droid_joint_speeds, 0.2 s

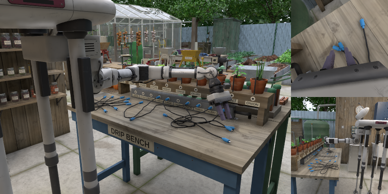R joints -13 87 89 80 -107 -68 44, 736 -381 60, -15 -48 -87, -95 30 0, 31. Torso joints 609. Base. Camera -272 -782 438, 71 65 -26, 67 -74 -1

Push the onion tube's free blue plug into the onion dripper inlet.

[0.15, 0.12, 0.18, 0.23, 0.39, 0.37, -1.06, 0.81, 0.000, 0.000, 0.000, 0.00]
